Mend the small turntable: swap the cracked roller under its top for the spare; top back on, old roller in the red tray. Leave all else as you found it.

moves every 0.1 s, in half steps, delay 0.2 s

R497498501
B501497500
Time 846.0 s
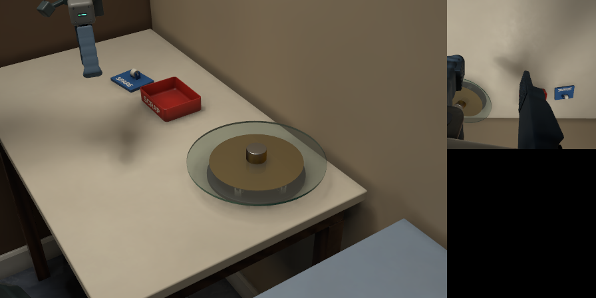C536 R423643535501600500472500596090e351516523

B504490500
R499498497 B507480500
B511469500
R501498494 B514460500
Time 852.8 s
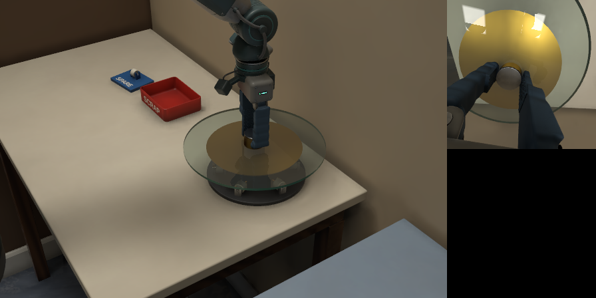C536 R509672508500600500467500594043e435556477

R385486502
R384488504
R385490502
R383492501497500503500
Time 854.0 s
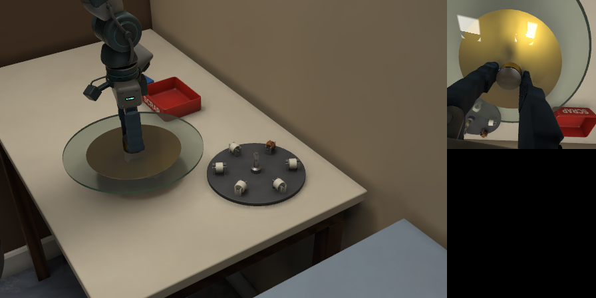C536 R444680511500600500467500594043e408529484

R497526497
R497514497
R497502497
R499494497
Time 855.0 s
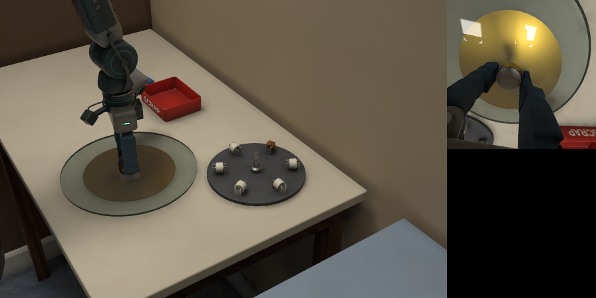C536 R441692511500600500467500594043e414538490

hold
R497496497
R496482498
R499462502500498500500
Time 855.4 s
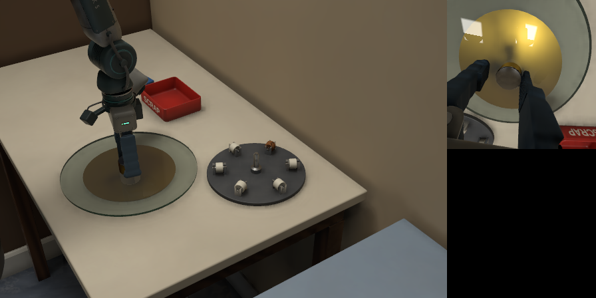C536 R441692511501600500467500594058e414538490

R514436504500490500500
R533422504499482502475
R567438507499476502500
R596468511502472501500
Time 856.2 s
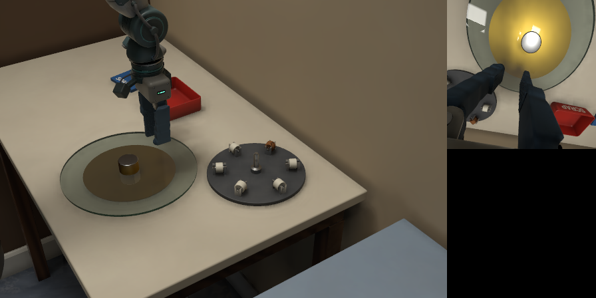C536 R461676514500600500446500584033e414534483

R613498512501470498500
R612498514501470498500
R612498514501472498500
R612500514501472498500
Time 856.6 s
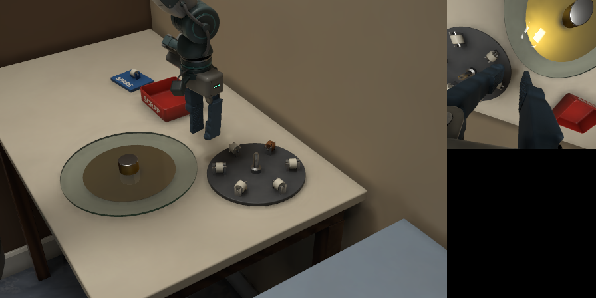C536 R485676517499600500429500570033e425546484

R609506513501472498500
R600514513501472498500
R567524509501478498500
R531528503501486498500
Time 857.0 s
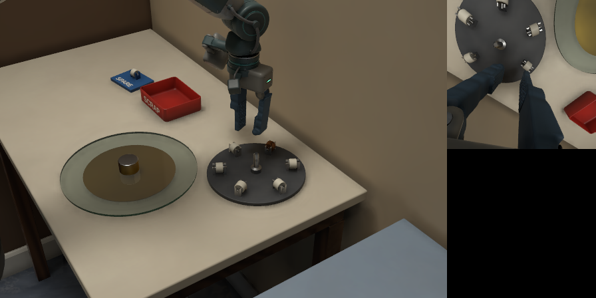C536 R509677520499600500416500554033e436563484

R508516502
hold
R498498499
R496498498501500498500
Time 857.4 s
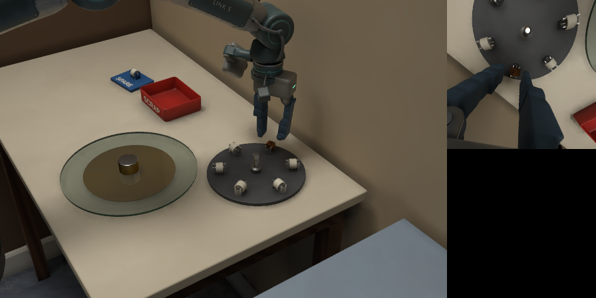C536 R518682522499600499410499544033e440577485

hold
hold
R498498499
hold
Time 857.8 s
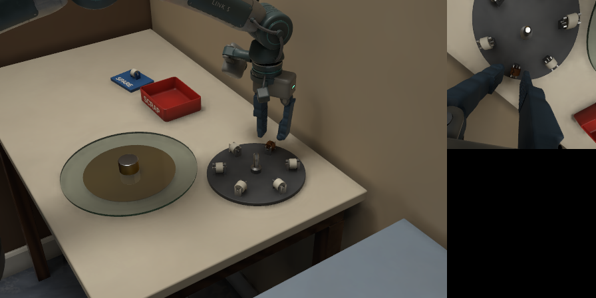C536 R518682522500600500410500544033e440576485

R498504499
R498512499
R498524499
R501534498
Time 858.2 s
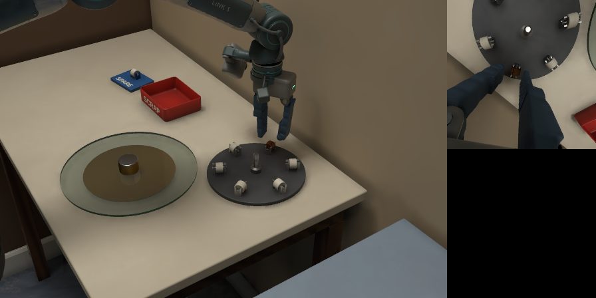C536 R518682522500600500410500544033e440576485

R501534498
R500528496
R499516497
R499508497
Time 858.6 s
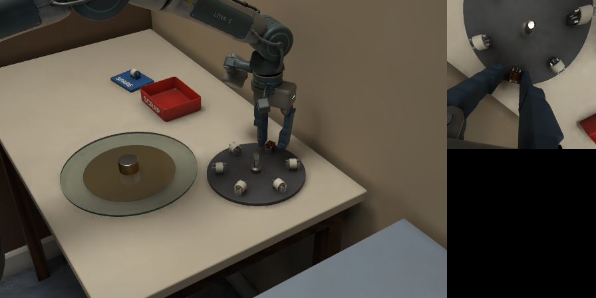C536 R519689522500600500410500544033e442582485

R501500498
hold
hold
R497498497500500500467
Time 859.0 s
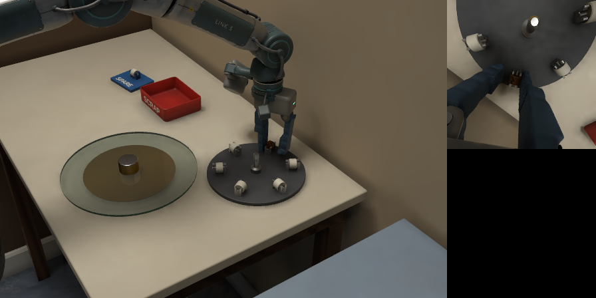C536 R519692522500600500410500544033e442584485

hold
hold
hold
hold
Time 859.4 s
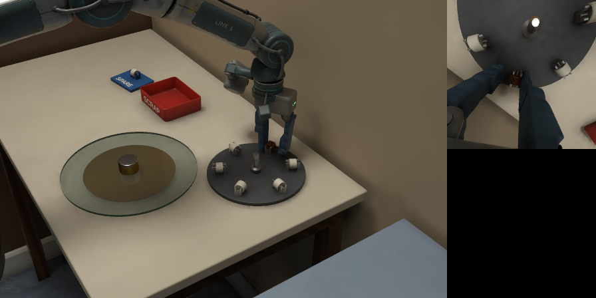C536 R519692522500600500410500544027e442584485

hold
R498494499
R498482499
R496466500500496500500
R487444505500486500500
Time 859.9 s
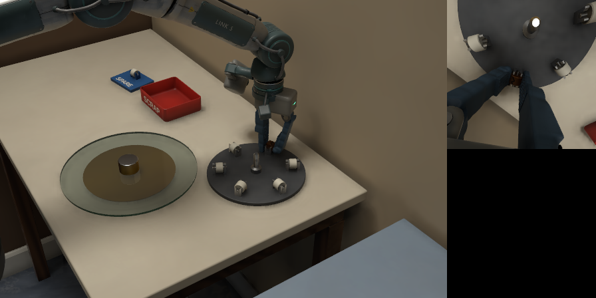C536 R519692522500600500410500544020e442584485

R475430517500474500500
R453436536500466500500
R433456551500462500500
R422476559499462502500
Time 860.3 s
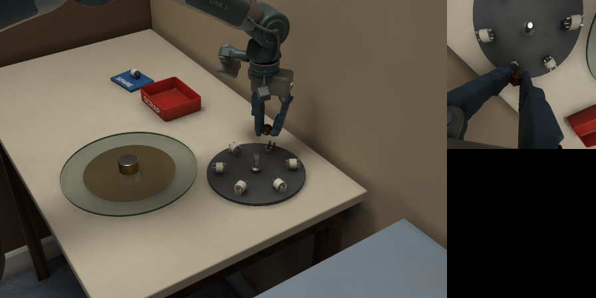C536 R516680524501600500405501531020e440575486

R421488563499462502500
R420498564501462503500
R420498564502460501500
R418496564502460501500
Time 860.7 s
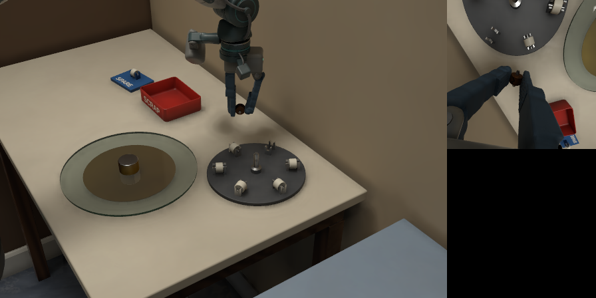C536 R500676537501600499400501504020e431564492

R418496564500462500500
R420496564500462500500
R419498562501462503500
R419500562501462503500
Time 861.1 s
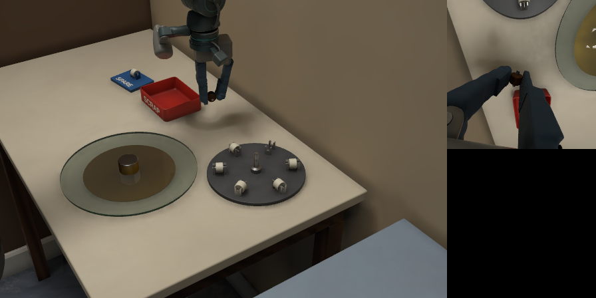C536 R483676552501600500403501475020e423559500

R421502563502462501500
R421516561500470500500
R428536557500480500500
R449558540
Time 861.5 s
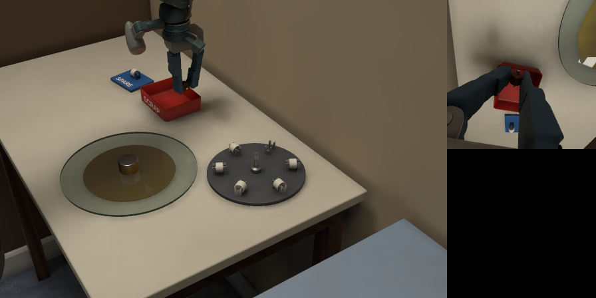C536 R466677566501600500414500449020e414557508

R470568522
R487558505502500501500
R496536500
R499514497
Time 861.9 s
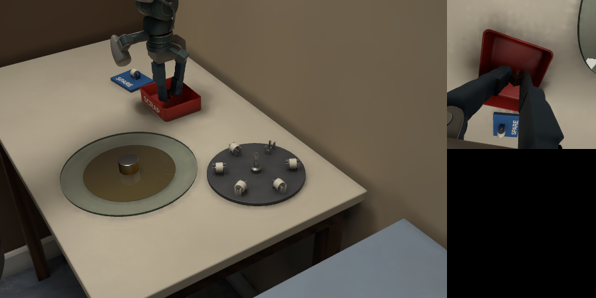C536 R457690573500600499417500444020e410564516

R499502497
hold
hold
hold
hold
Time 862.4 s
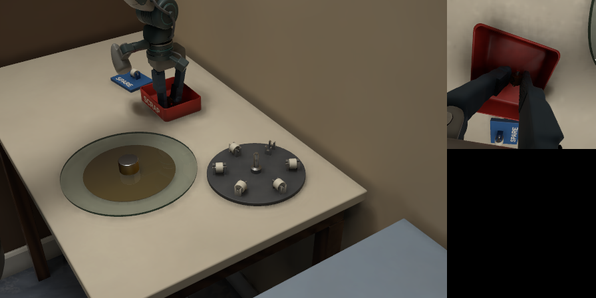C536 R457694574500600500417500444020e411567517

R499496497
R498494495
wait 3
R498496499500500500513
hold
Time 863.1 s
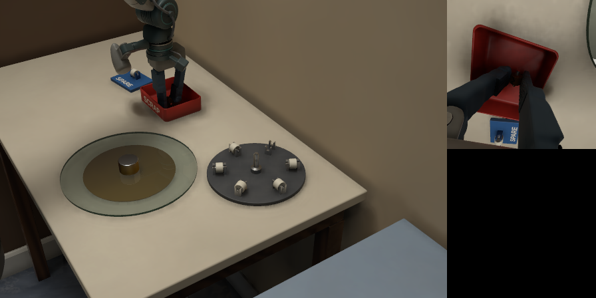C536 R457693573500600500417500444020e411567517

hold
hold
R497490497
R496478494
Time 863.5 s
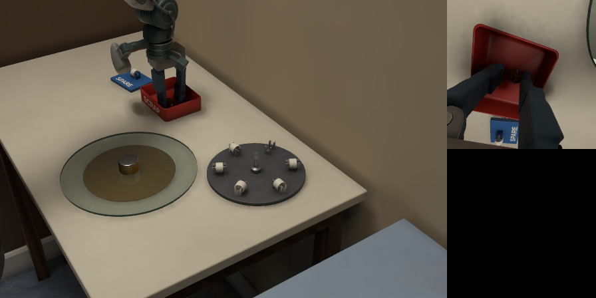C536 R457693573500600500417500444034e411567517

R495458497
R492430503500496500500
R482422520500494500500
R464434545500492500500
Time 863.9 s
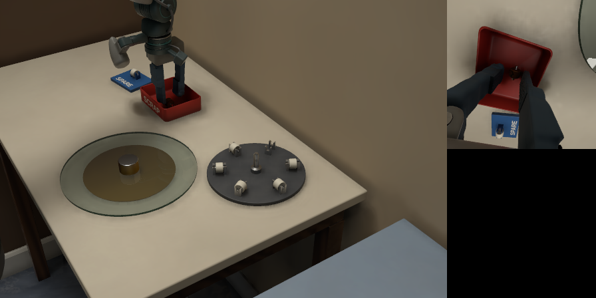C536 R456688573500600500417500444034e410563516

R449460567500492500500
R442482579500490500500
R438494582500490500500
R438498582500490500500
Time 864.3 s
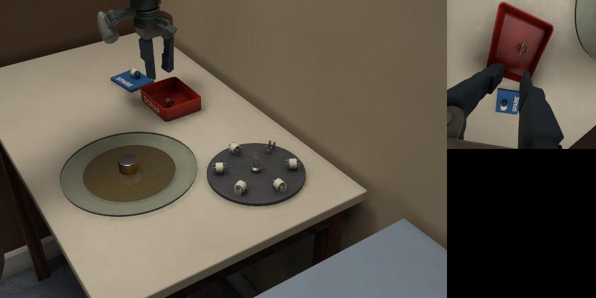C536 R448676584501600500421500439034e404558517

R439502580502490501500
R444512573502490501500
R455520559502492501500
R474526532
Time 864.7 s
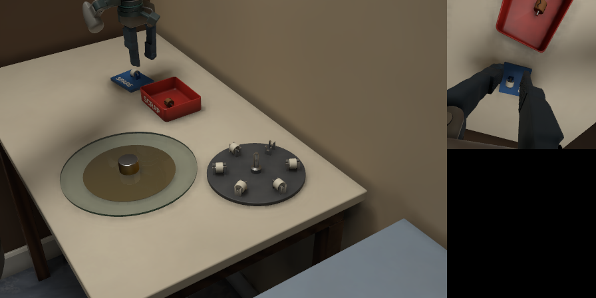C536 R435677602500600499425500433034e397566526

R489520510502498501500
R496510498
hold
hold
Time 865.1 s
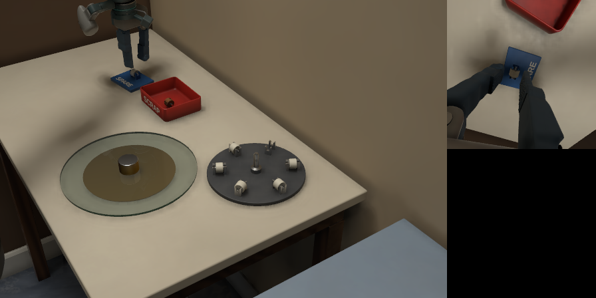C536 R431682608500600499428500431034e394575531

hold
R497506501
R497518503
R497530503500502500500
R497534501
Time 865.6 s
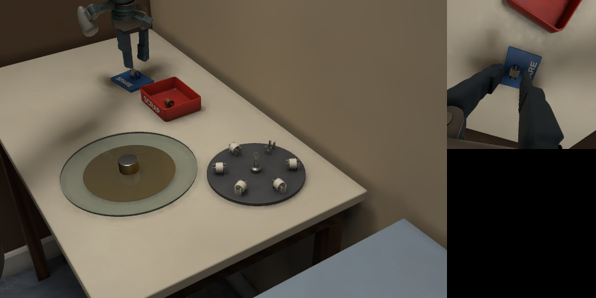C536 R430682609500600500428500431034e394576531

R497530501
R498524499
R501512498
R501504498
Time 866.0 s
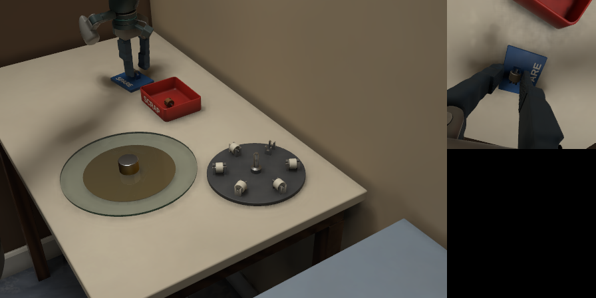C536 R430690610500600500427500432034e394582533

hold
hold
R499496497501500498467
hold
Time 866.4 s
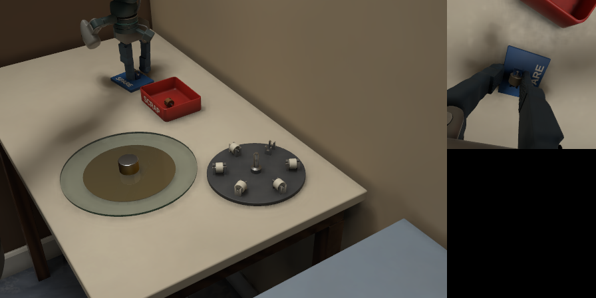C536 R430692610500600500427500432034e394584533

hold
hold
hold
hold
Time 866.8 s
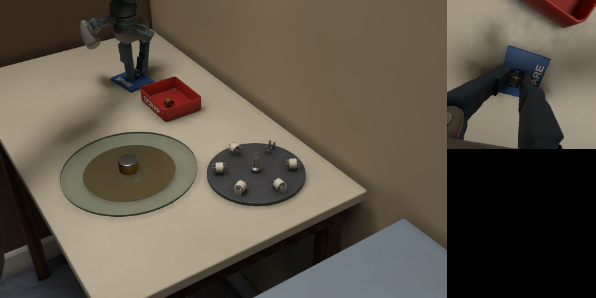C536 R430692610500600500427500432021e394584533

R497494497
R497482497
R500466496500502500500
R508444488500510500500
R520430476500518500500
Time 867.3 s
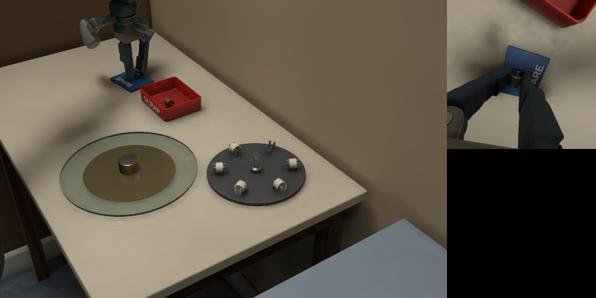C536 R430691610501600500427500432020e394583533

R541434455500524500500
R561454434499526502500
R573476423499528502500
R576490421500528500500
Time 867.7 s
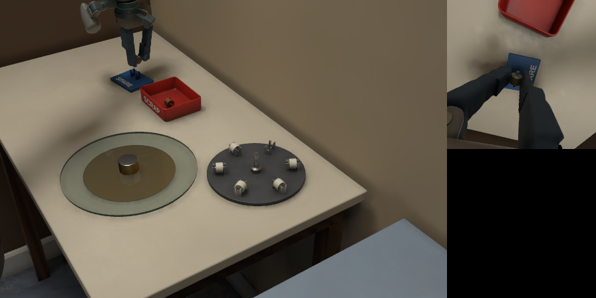C536 R435679605501600500420501440020e396572529

R574496420498528499500
R574496420498528499500
R576496421500528500500
R576496421501528498500
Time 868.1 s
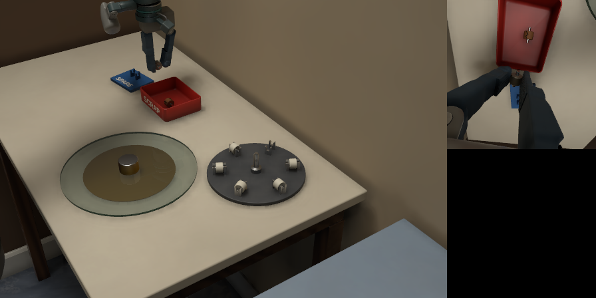C536 R451676589500600500409500458020e405564520

R576496421499528497500
R576496421498528499500
R576498421500526500500
R576496421500526500500
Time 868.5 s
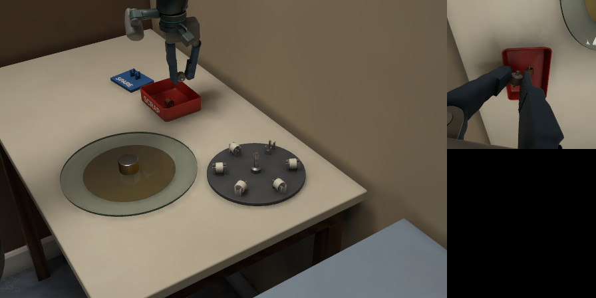C536 R468676573500600500402500478020e413561512

R574496420499528497500
R574496420499528497500
R576498421500528500500
R576498421500528500500
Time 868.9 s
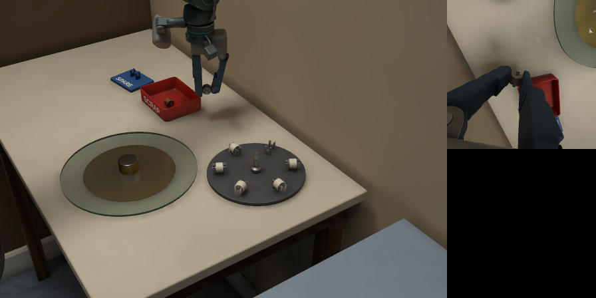C536 R484676556500600500400500498020e422562503

R576496421500528500500
R576496421499528497500
R576498421499528497500
R574502424499526497500
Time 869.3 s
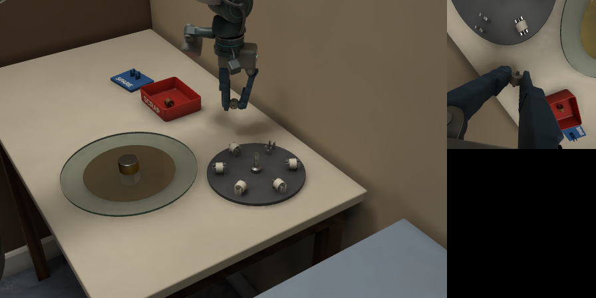C536 R501676540499600500402499518020e431565494

R561522435500524500500
R544542452500522500500
R523546473500514500500
R507532490499506497500
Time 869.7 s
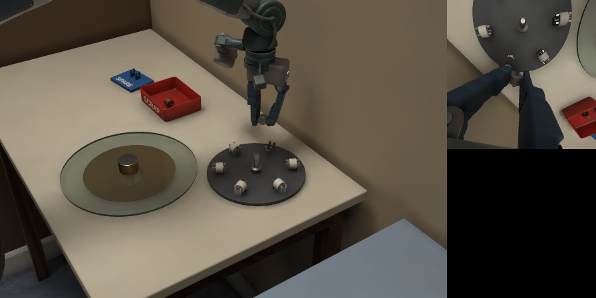C536 R516678525500600500407500537020e439573486

R498514499
hold
hold
hold
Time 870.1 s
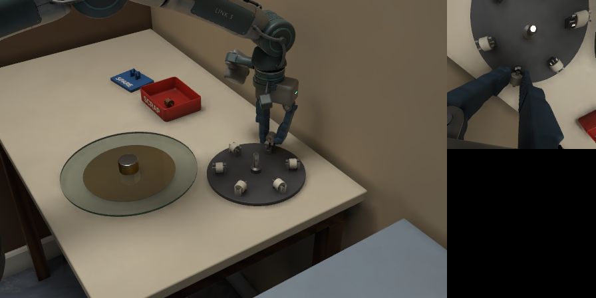C536 R519686521500600500410500544020e441580485

hold
hold
R496498498
hold
R496496498
R496496498
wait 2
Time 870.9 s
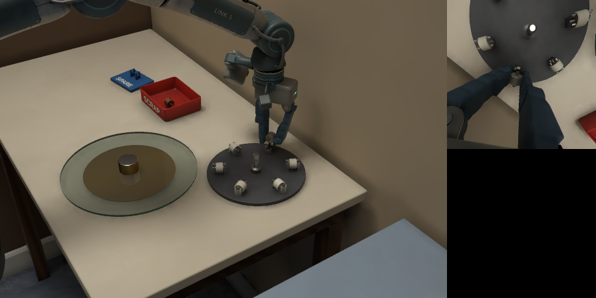C536 R519686521500600500410500543020e441580485

R496504498
R496512498
R496518498
R499518497
R499518497
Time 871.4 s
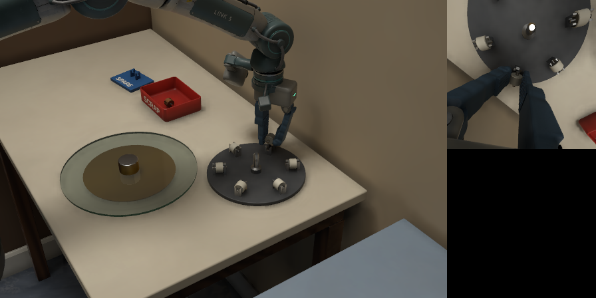C536 R519687521500600500410500543020e441581485

R499516497
R496508498
hold
hold
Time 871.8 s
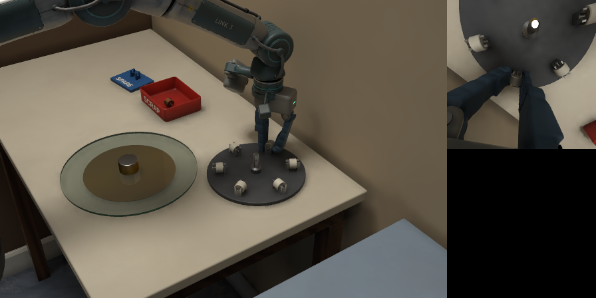C536 R519692521500600500410500543020e442584485

R498498499502500501513
hold
hold
hold
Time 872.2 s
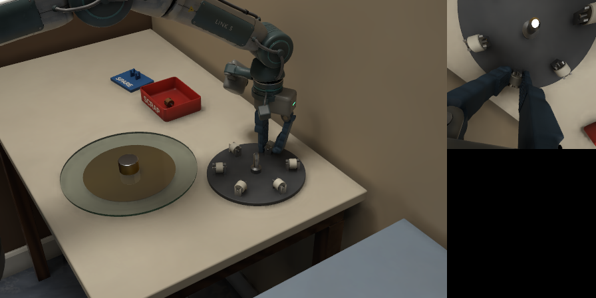C536 R519692521500600500410500543020e442584485

R497494497
R495480497
R491460500500502500500
R477432498500504500500
